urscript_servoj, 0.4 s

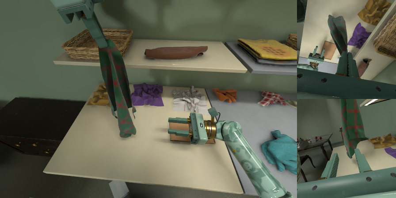R joints 12 28 -20 108 131 -74 -54, 386 -57 1009, 4 100 -4, 100 -4 0, 40. L joints 122 40 -75 106 154 -129 42, 425 154 1304, 27 -10 -96, 94 25 24, 2. Torso joints 372. Base. Head 6 46. Camera 135 8 1410, 69 7 -72, 10 -99 0
servoj([0.2152, 0.4911, -0.3552, 1.8832, 2.2843, -1.2843, -0.9404]) # right
rq_move(161) # right
servoj([2.1359, 0.6962, -1.3070, 1.8544, 2.6805, -2.2545, 0.7267]) # left
rq_move(251) # left
set_torso([0.372])
set_base([0.000, 0.000, 0.0000])
set_head([0.1007, 0.8000])

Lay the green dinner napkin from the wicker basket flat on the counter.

servoj([0.1487, 0.4761, -0.3361, 1.9447, 2.1946, -1.2039, -0.9415]) # right
servoj([2.1721, 0.7342, -1.3434, 1.8756, 2.6354, -2.1404, 0.9314]) # left
rq_move(255) # left
set_base([0.000, 0.000, 0.0001])
